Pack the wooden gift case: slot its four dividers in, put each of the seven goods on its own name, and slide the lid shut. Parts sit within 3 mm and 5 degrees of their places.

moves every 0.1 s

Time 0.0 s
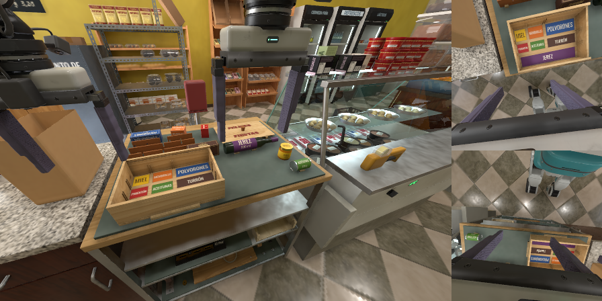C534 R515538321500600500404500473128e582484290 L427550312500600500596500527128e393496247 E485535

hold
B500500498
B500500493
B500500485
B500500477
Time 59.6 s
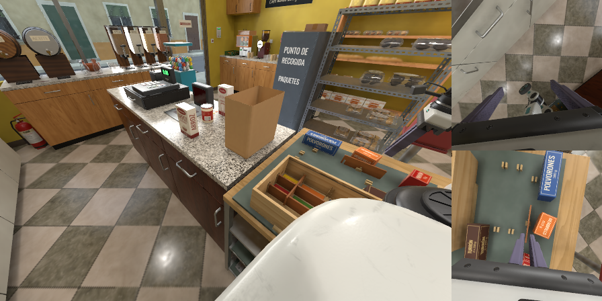C537 R648585357487598512571501570013e625529282 L388596182500600500482500598128e422553119 E460538

R500500501
hold
hold
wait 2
R500511501
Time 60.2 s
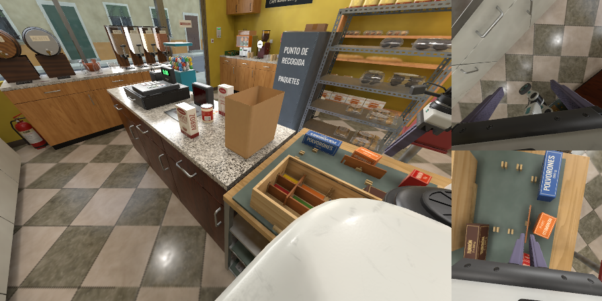C537 R648585357487598512571501571013e625529282 L388596182500600500482500598128e422553119 E460538

R500522501
R500531501
R500534500
R500532500
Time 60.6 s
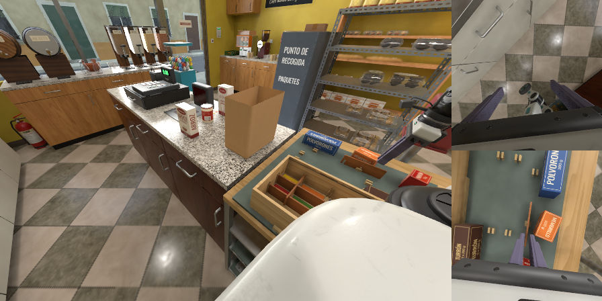C537 R648596358487598512571501571013e625533282 L388596182500600500482500598128e422553119 E460538

R500527500
R500520500
R500514500
R500508500
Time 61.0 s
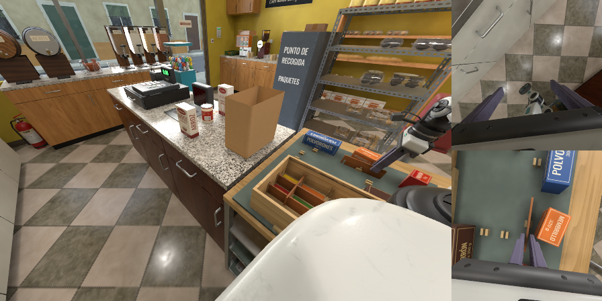C537 R648607358487598512571501571013e625535282 L388596182500600500482500598128e422553119 E460538

hold
hold
R500499500501500499487
hold
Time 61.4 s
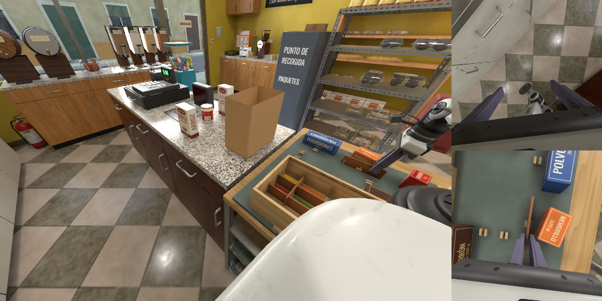C537 R648608358487598512571500571013e626536281 L388596182500600500482500598128e422553119 E460538

R500500500500500500500
R500500500
hold
hold
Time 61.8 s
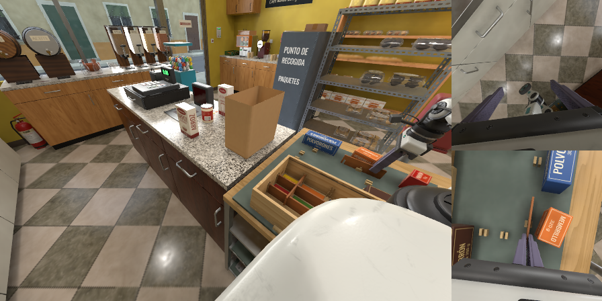C537 R648608358488598512571500571004e626535281 L388596182500600500482500598128e422553119 E460538

hold
hold
R500487500e500499499
R500472500500499500500e500495500
R497459498500498500500e500488499
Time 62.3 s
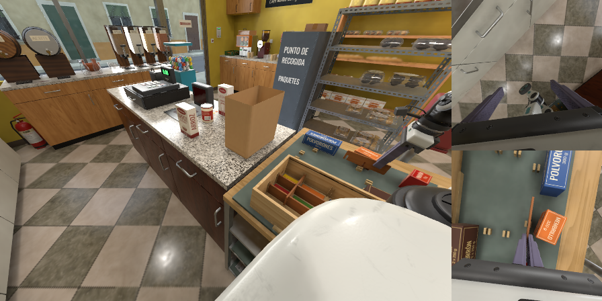C537 R648601358488598512570500571004e626534281 L388596182500600500482500598128e421553119 E460538

R492453495500495500500e500486495
R481456490500487500500
R470463485500480500500
R460476480499474501500
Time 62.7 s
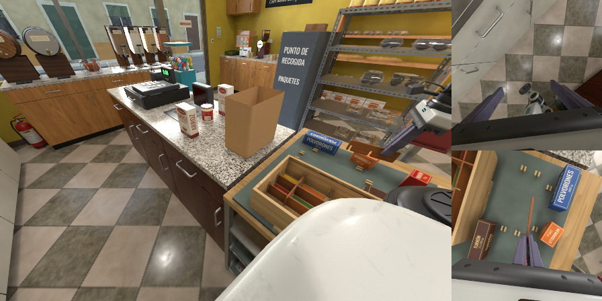C537 R638582353486599510553499585004e626529276 L388596182500600500482500598128e422553119 E460538

R454488476499469501500
R452496475499467501500e502503481
R452499474499467501500e502507484
R451501474499467501500
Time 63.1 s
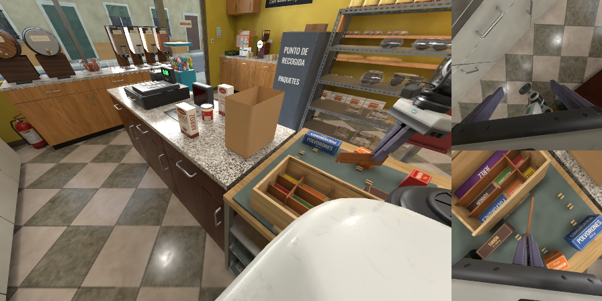C537 R621580343484599503513500599004e627529268 L388596182500600500482500598128e422553119 E460538

R452501474499467501500e500497490
R452501475499466501500e499491492
R452501475499466502500e500497495
R452502474499467502500
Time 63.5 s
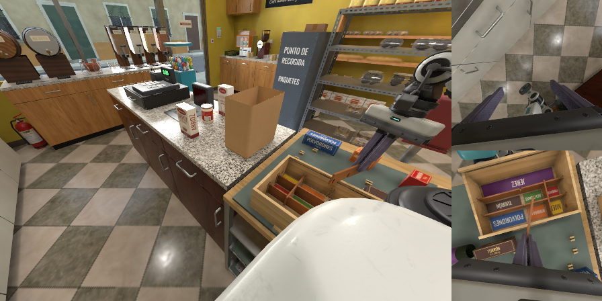C537 R600580332485599494463500593004e627528264 L388596182500600500482500598128e422553119 E460538

R454501476500469501500
R463501481500475501500
R474501486499482501500e500499505
R486500493499490501500e499496505
